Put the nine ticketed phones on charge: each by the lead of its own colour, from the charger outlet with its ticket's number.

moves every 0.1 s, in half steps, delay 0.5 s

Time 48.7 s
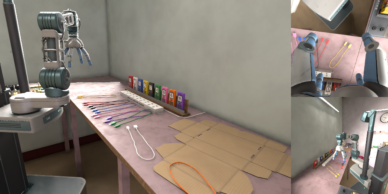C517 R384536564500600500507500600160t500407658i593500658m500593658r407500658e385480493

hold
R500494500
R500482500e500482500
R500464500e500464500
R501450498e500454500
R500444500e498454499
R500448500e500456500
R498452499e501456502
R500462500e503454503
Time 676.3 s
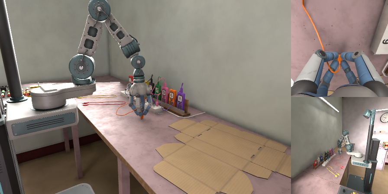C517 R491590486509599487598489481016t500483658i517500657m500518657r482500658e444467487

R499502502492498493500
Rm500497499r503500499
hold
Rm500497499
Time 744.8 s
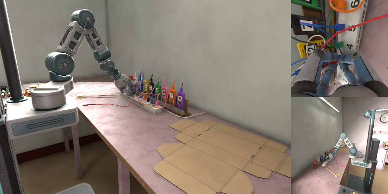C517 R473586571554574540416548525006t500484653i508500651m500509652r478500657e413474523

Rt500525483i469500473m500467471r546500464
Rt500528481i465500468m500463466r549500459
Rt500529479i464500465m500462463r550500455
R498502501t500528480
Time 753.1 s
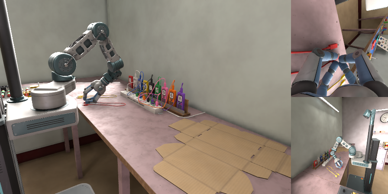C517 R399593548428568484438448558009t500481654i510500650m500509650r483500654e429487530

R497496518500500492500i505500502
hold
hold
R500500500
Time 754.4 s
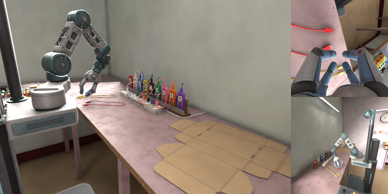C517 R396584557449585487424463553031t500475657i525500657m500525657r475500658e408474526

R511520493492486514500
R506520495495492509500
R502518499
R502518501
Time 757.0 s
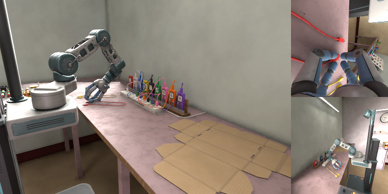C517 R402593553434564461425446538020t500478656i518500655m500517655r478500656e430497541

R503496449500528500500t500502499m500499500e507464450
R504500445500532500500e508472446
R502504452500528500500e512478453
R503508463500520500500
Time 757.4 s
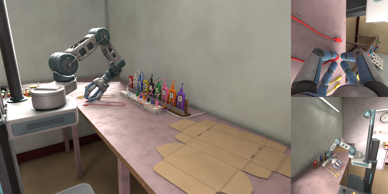C517 R402591552433564462426446539020t500477657i517500655m500517655r478500656e429494539

R503512478500510500500
R500516492
R500514500
R502510501498500499500
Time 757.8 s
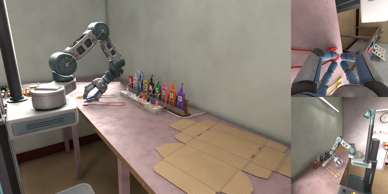C517 R402589543427564477435446553020t500478657i517500655m500516655r478500656e431487529

R500506500
hold
hold
Rt500504499i496500498m500496498r506500498
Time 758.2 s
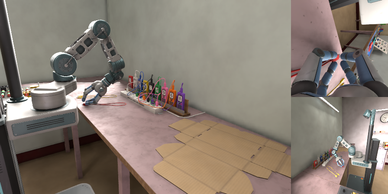C517 R402592538425564484441445559019t500478656i517500655m500516655r478500656e434486525

R500502500501500498500t500514494i481500490m500482490r521500490
R500492500501500496500t500524486i467500477m500468477r536500477
R499480502502500492500t500529480i465500470m500465470r543500467
R501464504502498486500t500524485i474500479m500473479r536500475
R507454506504498478500t500518490i481500486m500481486r529500482
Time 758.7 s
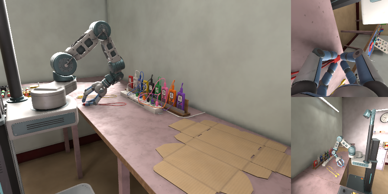C517 R402593538425564484441446559019t500478656i517500655m500516655r478500656e434487525

R519456514507496471500t500512494i488500492m500488492r522500488
R529462523508492467500
R537470530508490465500t500516492i483500489m500483489r527500484
R540474533508490465500t500512495i489500494m500489494r520500490
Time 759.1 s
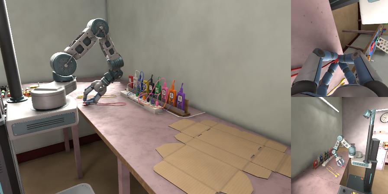C517 R402590538428568485438448559008t500481655i508500652m500508651r481500656e432484524

R543476532511490464500
R543476532511490464500t500512494r520500489
R543476532512490462500t500514493i487500491m500487491r522500487
R545478532513490462500t500517491i482500488m500482488r527500484
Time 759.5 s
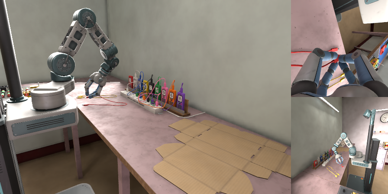C517 R407582542445582486426460554010t500480655i509500652m500509652r480500656e417473519

R545480532513490464500t500520489i478500484m500478484r531500480
R545484530513490464500t500523486i475500480m500475480r535500475
R545492532515490463500t500525484i471500476m500471476r539500471e461496492
R545500530515490463500t500528482i468500473m500468473r542500467
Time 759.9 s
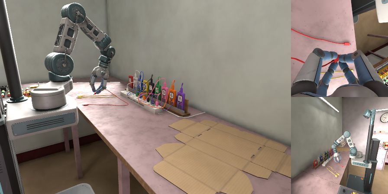C517 R417577549470595490414477546011t500480656i510500652m500509652r480500656e404468515

R545508530515490463500t500527482i469500473m500469473
R547512531517492463500
R547514531519492464500
R547514531519490464500
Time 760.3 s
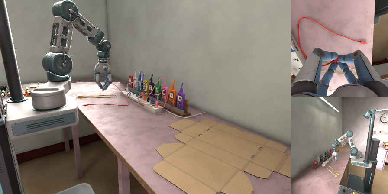C517 R427573556496600498407497538009t500480655i509500652m500508652r480500656e395465511

R547514531519490466500
R547516531519490466500
R548514529521490467500
R544514526519492470500
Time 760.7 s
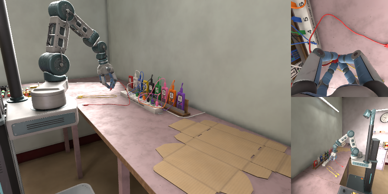C517 R438575563522597511407517532008t500481655i508500652m500508651r481500656e391465512

R534512519515494477500
R521508513508496486500
R511504505504498493500t500524485i471500476m500471476r540500469
Rt500520489i477500483m500477483r533500477
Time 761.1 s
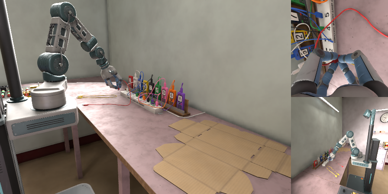C517 R449577570543586526411536529008t500481655i508500652m500508651r481500656e391467515

Rt500514493i484500489m500484489r526500484
R498502499t500510496i490500494m500490494r520500489
R500502500t500512494i488500492m500488492r522500487
R511504497t500514493i486500491m500486491r523500486
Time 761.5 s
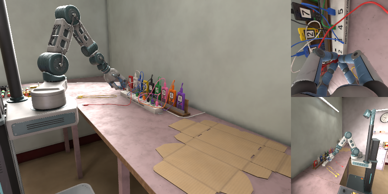C517 R456579574554577535416546529008t500481655i508500652m500508651r481500656e395469520

R525508495499498498500r524500486
R542512494497496497500
R552514493497496497500
R554516493497496497500
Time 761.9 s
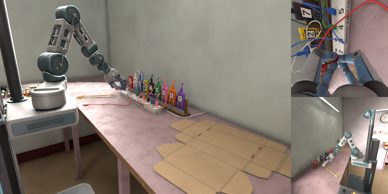C517 R456579574554576536416546529010t500479656i509500652m500509652r480500656e395469521

R545516495
R533514495
R525508495
R516504494
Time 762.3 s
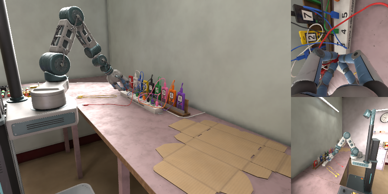C517 R462581573555576535416548527010t500480656i509500652m500509652r480500656e399470522

R510502495
hold
hold
hold
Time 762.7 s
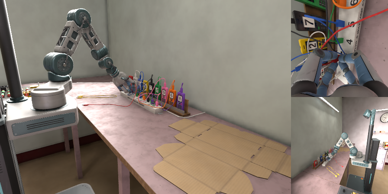C517 R471584572555576535416549525010t500480656i509500652m500509652r480500656e408473524

R498502499499504502500
R496504499499506504500
R496506501499506502500
R498510499
R500512500
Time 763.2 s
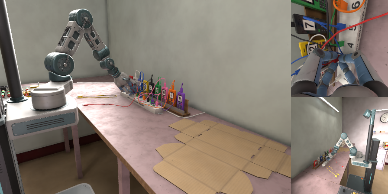C517 R473584572555576536416549525010t500480656i509500652m500509652r480500656e410473524

R500510500
Rt500519490i480500487m500480487r529500482
Rt500522487i476500482m500476482r534500477
Rt500526484i471500477m500471477r538500472
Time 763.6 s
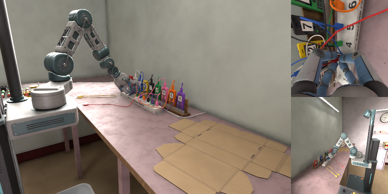C517 R472585571555577533417548528010t500480656i509500652m500509652r480500656e409473525

Rt500529481i468500472m500468472r542500466
Rt500533477i463500464m500463464r547500458
R501502498t500532477
R500494500
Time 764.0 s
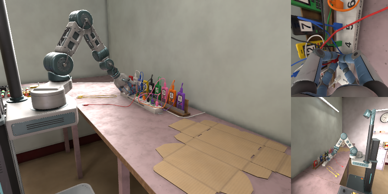C517 R472586572556576534417548528010t500480656i509500652m500509652r480500656e410474526

R502492501m500464465
R504494501502500499500t500528482i468500472m500468472r542500466
R504498501t500523487i474500479m500474479r537500474
Rt500518491i480500486m500480486r530500481
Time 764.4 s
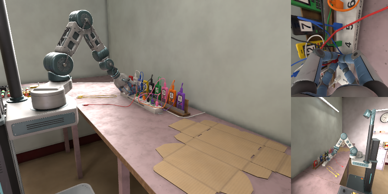C517 R472586572556576534417548528008t500481655i508500652m500508652r481500656e410474526

Rt500514493i486500491m500486491r524500486
hold
hold
R500502500
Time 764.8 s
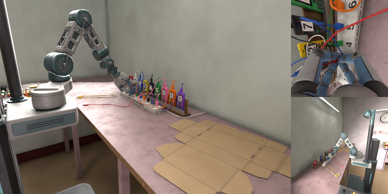C517 R472585572555576534417548528008t500481655i508500652m500508652r481500656e409474525

R500506500
R500508500
R500510500
R500508500
R499510498t500517491i483500488m500483488r527500484
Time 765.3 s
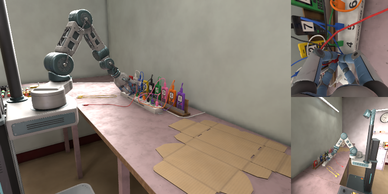C517 R473585572556576534417548528010t500480655i509500652m500509652r480500656e410474525

Rt500520489i478500484m500478484r532500479
Rt500524486i473500479m500474479r536500474
R501510498t500527483i469500474m500470474r540500469
Rt500530480i466500469m500466469r544500463
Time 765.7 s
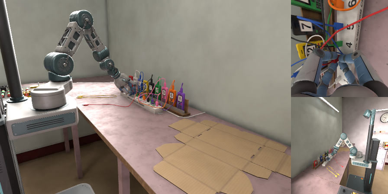C517 R473586572556576534417548529010t500480655i509500652m500509652r480500656e410474526

Rt500532477i463500464m500463464r547500458
R499516498
R497522497t500532478e502512507
R497522497m500464465
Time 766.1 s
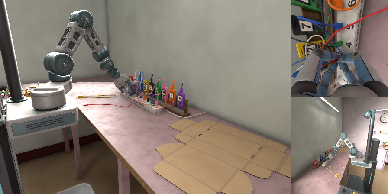C517 R473586572556575535417549529009t500480655i509500652m500508652r481500656e410475526

R499522498
hold
R501522498496500505500
R499522498
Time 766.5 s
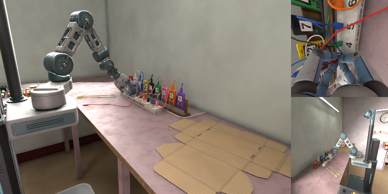C517 R473587572557575535418549529007t500481654i508500652m500508652r481500656e411475526

R497524495
hold
hold
hold
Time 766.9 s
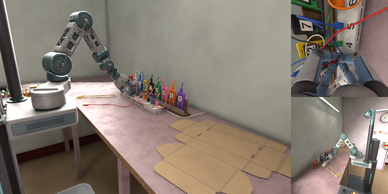C517 R473587572557574535418550529007t500481654i508500652m500508652r481500656e410476526

R499514496
R499504496
R499496496
R499490496
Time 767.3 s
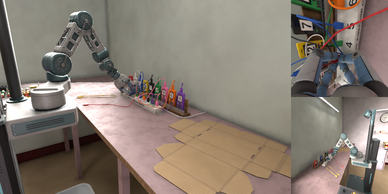C517 R473587572557574535418550528007t500481654i508500652m500508652r481500656e410476526

R501488498t500530481i465500468m500466468r545500462
Rt500525485i471500476m500471476r540500470
Rt500520489i477500482m500477482r534500477
Rt500515493i483500489m500484489r527500484
